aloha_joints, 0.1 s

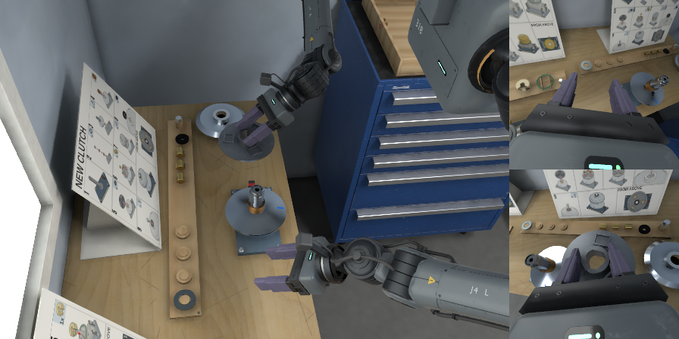R joints 53 50 -116 123 42 -56 -123, 429 -134 164, 77 20 -61, 26 -97 0, 50. L joints 58 84 -111 128 16 -23 -114, 423 287 214, 75 -33 -57, -41 -91 0, 60. Torso joints 649. Base. Camera 526 782 1073, -9 -65 -75, -99 10 3
[1.013, 1.475, -1.935, 2.242, 0.287, -0.404, -1.998, 0.64, 0.921, 0.873, -2.025, 2.143, 0.729, -0.979, -2.141, 0.53, 0.649, 0.000, 0.000, 0.000]

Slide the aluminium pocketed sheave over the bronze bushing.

[1.014, 1.475, -1.935, 2.242, 0.286, -0.404, -1.998, 0.64, 0.995, 0.912, -1.958, 2.238, 0.479, -0.983, -2.047, 0.46, 0.649, 0.000, 0.000, 0.000]
